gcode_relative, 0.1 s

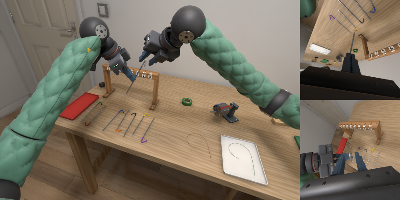R 758 110 342, 65 35 -68, 4 -90 -43, 30. L 782 161 265, 9 -56 -83, 99 -3 13, 3. Camera 221 248 552, 79 -23 -57, -25 -97 5

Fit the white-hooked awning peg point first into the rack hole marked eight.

T1 G91 G1 X0.7 Y0.2 Z-0.5
T2 G91 G1 X0.0 Y0.0 Z0.0 A0.0 B0.0 C0.0 S0.5
